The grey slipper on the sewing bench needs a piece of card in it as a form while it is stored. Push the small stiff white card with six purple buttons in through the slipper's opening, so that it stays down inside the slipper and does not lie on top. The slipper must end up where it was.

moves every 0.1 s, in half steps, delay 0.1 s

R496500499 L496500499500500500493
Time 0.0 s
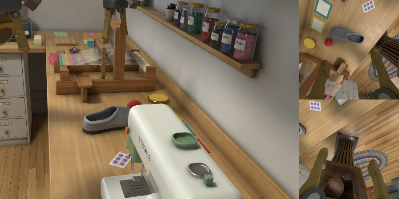C523 R421556427500600500452500412100e364506377 L474565535500600499452499412100e407487501

L498508489500500497500
L502522467497498493500
L507544439495496489500
L510564416492496484500
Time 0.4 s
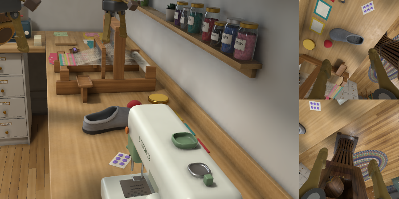C523 R421556427500600500452500412100e364506376 L474568530503600498452500412093e406487499

L511580405491494481500
L512590403491494479500e525530451
L511594405491494479500
L512598408491494479500
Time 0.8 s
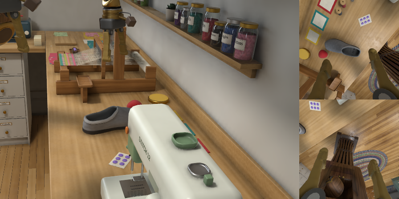C523 R421556427500600500452500412100e364506376 L477580516512599494455500411093e405488495

L510602409489494480500
L511604412489494480500
L511606415489494480500e567540499
L511608419489494477500e583544522
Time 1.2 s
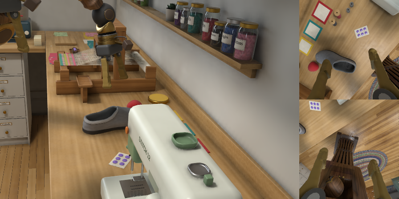C523 R421556427500600500452500412100e364506376 L479597501523597490458501409093e409491492

L508608427491494479500e600548559
L502608438491494481500e623562614
L503604441492494484500e639594650
L507604439489494480500e642634642
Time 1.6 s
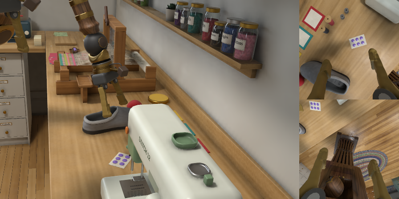C523 R421556427500600500452500412100e364506376 L481618487535593486461501408093e427499512

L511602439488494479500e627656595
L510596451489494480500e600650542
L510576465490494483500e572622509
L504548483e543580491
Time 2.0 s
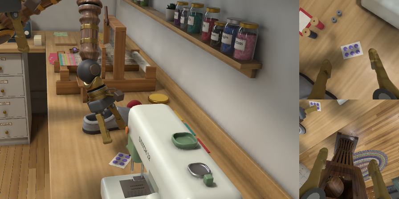C523 R421556427500600500452500412100e364506376 L482632478543589483464500407093e441516527

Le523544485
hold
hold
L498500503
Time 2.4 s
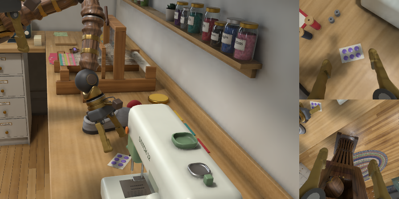C523 R421556427500600500452500412100e364506376 L483637476547587482465499406093e446525529

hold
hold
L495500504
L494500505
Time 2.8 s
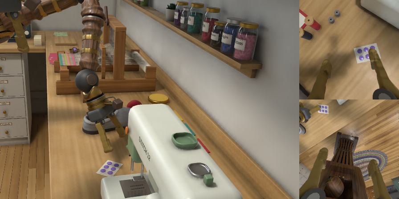C523 R421556427500600500452500412100e364506376 L483637476547587482465499406093e446525529

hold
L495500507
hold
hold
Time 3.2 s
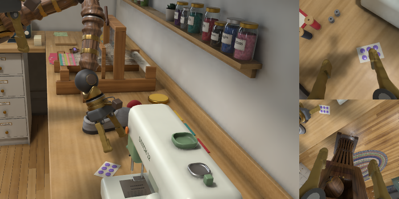C523 R421556427500600500452500412100e364506376 L483637476547587482465499406093e446525530

hold
L487486491501500498500
L475474473
L459472447
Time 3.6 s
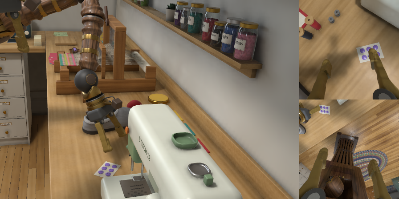C523 R421556427500600500452500412100e364506376 L482635475547586482465499406093e446524528

R496498502 L450484433503498500500
L451508434
L460526449
L476526471
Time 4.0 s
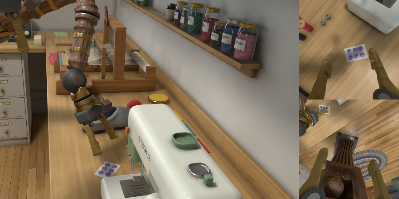C523 R421556427500600500452500412100e364506376 L475634465547586483465501406093e445522519

hold
L494504498
hold
hold
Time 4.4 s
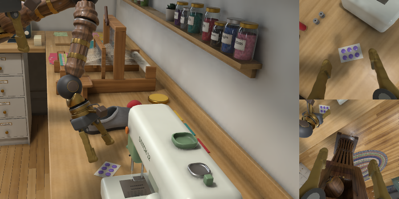C523 R421556427500600500452500412100e364506377 L474637462547586483466501406093e446525514

hold
L499518504
L502536504e517544483
L505554503
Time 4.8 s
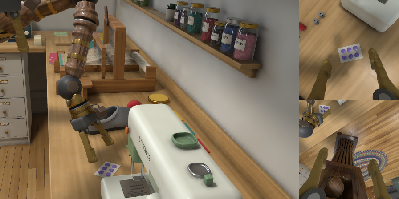C523 R421556427500600500452500412100e364506377 L474638462547586483465500406093e447525514

L506556502
L504550501
L502540501
L499530502
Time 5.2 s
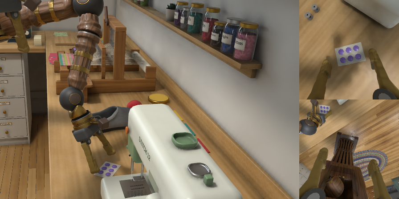C523 R421556427500600500452500412100e364506377 L475647462547587483466501406093e450533513

L499520502
L499510502
hold
hold
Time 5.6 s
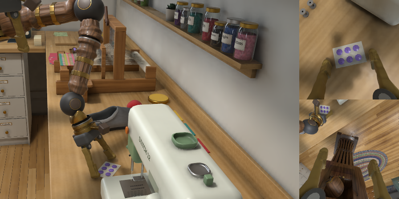C523 R421556427500600500452500412100e364506377 L476650462547586483465500406093e451537512

hold
L498502503500500500469
hold
hold
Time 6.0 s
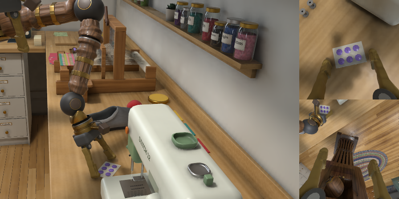C523 R421556427500600500452500412100e364506377 L476650462547586483465500406092e451537512

hold
hold
hold
L498500503499496502500
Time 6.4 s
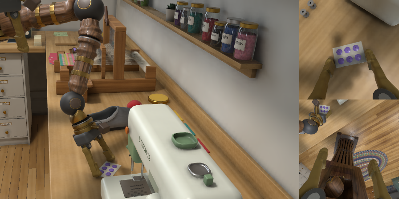C523 R421556427500600500452500412100e364506376 L476650462547586483465500406077e451537513

L498492503497488505500
L497478505491478509500
L494462508486468512500
L495452511484462513500
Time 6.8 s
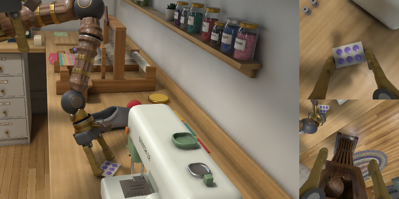C523 R421556427500600500452500412100e364506377 L476647462545588484475495403077e450535514

L494450515482458514500e494478523
L494450518482458514500
L492452521482458514500
L491454526482458514500
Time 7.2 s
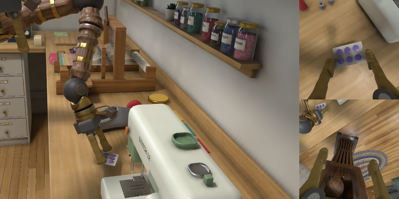C523 R421556427500600500452500412100e364506377 L475640464542589485496485401077e449531520

L492456529482456514500
L491458533482456514500
L492460536484458516500
L489462539484458516500
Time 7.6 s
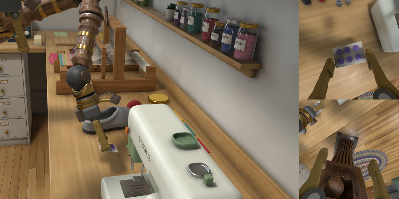C523 R421556427500600500452500412100e364506376 L475632468539591485522475406077e447526528

L490464542484458516500
L489468544482458514500
L489470546482458514500
L491474547482456514500e490514552
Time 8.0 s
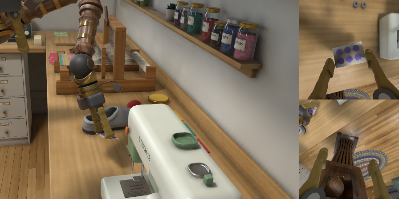C523 R421556427500600500452500412100e364506376 L473626475534593484549468419077e442523542

L491474547482456514500e489516551
L490478549482456514500
L489480551482458514500
L489482554484458516500
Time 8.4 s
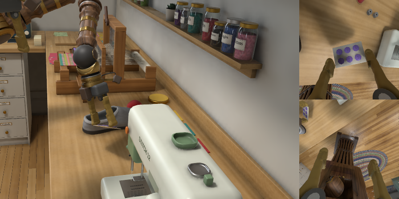C523 R421556427500600500452500412100e364506376 L472622482530594482568466435077e439525552

L489482554484458516500
L489484554484458516500
L489486554482456514500
L490488556482456514500
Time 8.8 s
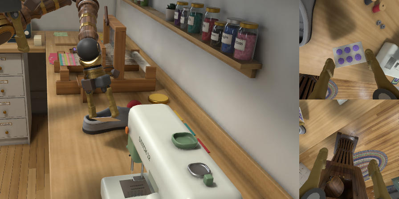C523 R421556427500600500452500412100e364506376 L471619491526594479586467460077e431530567

L490488559482456514500
L489488564484456516500
L487490567487456515500e466572555
L485492563485458514500e462624557
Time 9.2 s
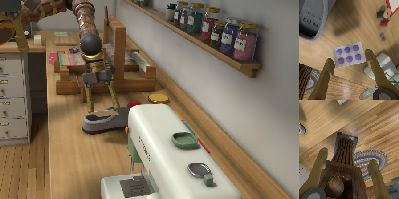C523 R421556427500600500452500412100e364506376 L470618499523594475595473486077e423543581

L484494560484458516500e458638546
L486496558482458514500e455624532
L486500561482456514500e462574515
L487500557482458514500e467536511
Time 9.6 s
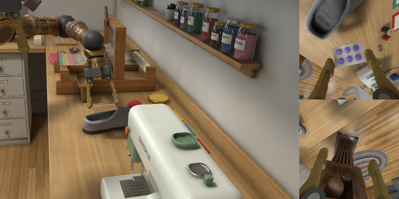C523 R421556428500600500452500412100e364506376 L469617506522593471597480509077e415568588

L487502557484458516500
L491502555482458514500
L491504555482458514500
L491506550485460514500
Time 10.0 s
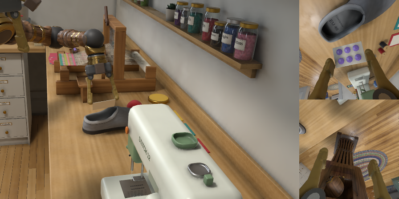C523 R421556427500600500452500412100e364506376 L468618515522592467593490535077e404581590

L492506543486466512500
L492504531491474509500
L493502517494486505500
L495500507
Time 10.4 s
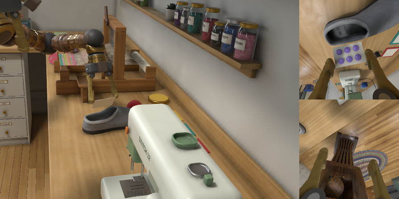C523 R421556427500600500452500412100e364506377 L467619522523591465585499553077e395589591

hold
hold
hold
hold
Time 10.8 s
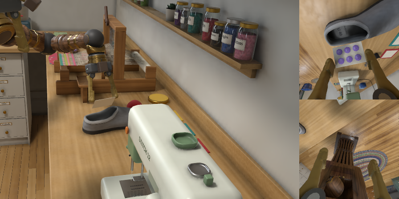C523 R421556427500600500452500412100e364506376 L467619523522591465585500553077e395589591

hold
L496496499
hold
hold
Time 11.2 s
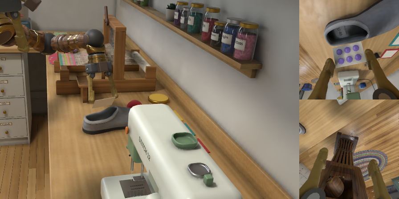C523 R421556427500600500452500412100e364506377 L467619522522591465585500553077e395589591

L496496499
hold
hold
L492516504
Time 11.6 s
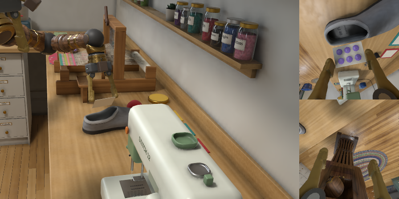C523 R421556427500600500452500412100e364506377 L467619522522591465585500553077e396588591

L490534510
L488550514
L487552515498500499500
L487552515
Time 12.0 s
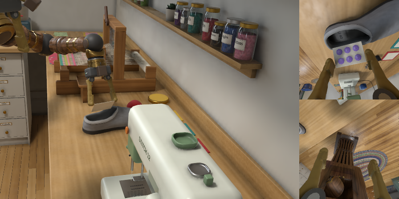C523 R421556427500600500452500412100e364506376 L466624524522591464585500553077e393590591

L487552515e503508495
L489544512
L490538510
L491526509
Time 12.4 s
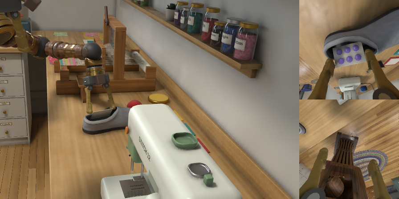C523 R421556427500600500452500412100e364506376 L464634526523591464584500554077e387593590

L493518507
L495510504
hold
hold
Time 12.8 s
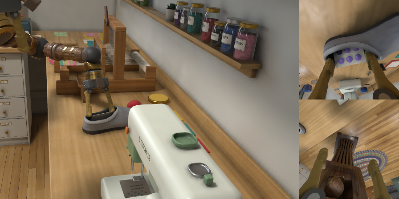C523 R421556427500600500452500412100e364506376 L464636527523591464584500554077e386594590

hold
L494498501500500500510
L494498501500500500508
hold
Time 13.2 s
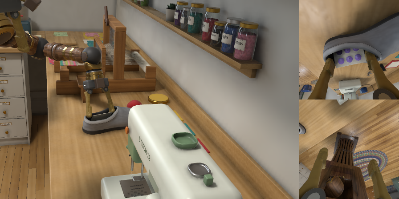C523 R421556427500600500452500412100e364506376 L464636527523591464584500554080e386594590

hold
L497496500
L497486500
L497472500
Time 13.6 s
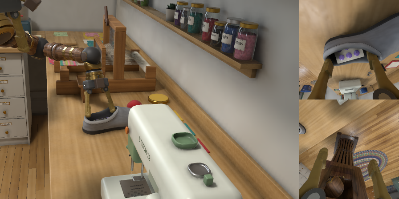C523 R421556427500600500452500412100e364506376 L464636527523591465584500554085e386594590

L496448499
L496426499
L496402499
L497388500498502499515e560464501
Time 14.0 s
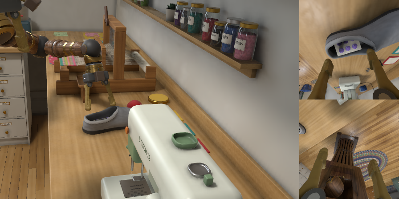C523 R421556427500600500452500412100e364506377 L464625527523591465584500554085e388592591

L497388500e564460499
L497400500e564458499
L496432499
hold
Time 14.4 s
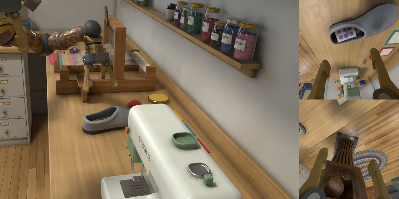C523 R421556427500600500452500412100e364506377 L464610527523590464585499553100e392590591

hold
hold
hold
hold
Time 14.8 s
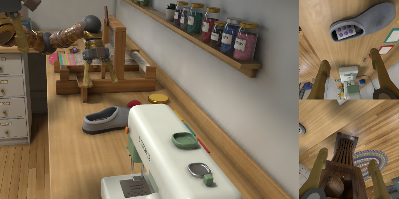C523 R421556427500600500452500412100e364506377 L464608527523590464585500553100e394589591

hold
hold
hold
hold
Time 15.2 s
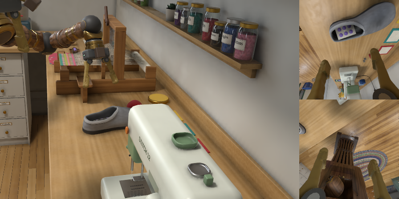C523 R421556427500600500452500412100e364506377 L464608527523590464585500553100e394589591

hold
hold
hold
hold
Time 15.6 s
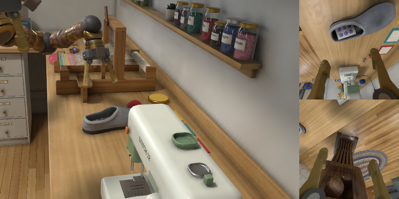C523 R421556427500600500452500412100e364506377 L464608527523590464585500553100e394589591

done
